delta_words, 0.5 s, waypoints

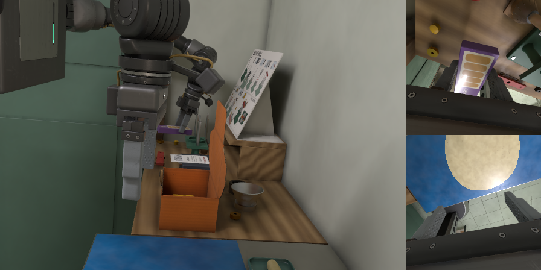R -66 179 507, 0 100 0, -2 0 -100, 110. L -58 337 1515, -28 95 -11, 32 -1 -95, 54. Base. Camera 1259, 2 23 97, 100 -9 0

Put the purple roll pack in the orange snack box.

R right 0 L left 9 up 54 near 90 tipaway 3 ccw 17 tipleft 6 close 10 B500500500
